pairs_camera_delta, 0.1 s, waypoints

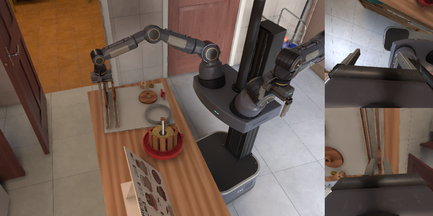R -335 -106 1682, 1 72 69, -98 15 -15, 25. L 449 -12 1202, 0 72 70, -52 -59 61, 110. Base. Camera 1233, 0 -72 -69

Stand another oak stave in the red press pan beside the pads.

R: position x=-2 y=+0 z=+1 rotation rx=+0.1 ry=-0.2 rz=+0.1 | L: position x=+1 y=+1 z=+0 rotation rx=+0.0 ry=+0.2 rz=-0.3 | base forward=+1 left=+1 turn_left=+0.0
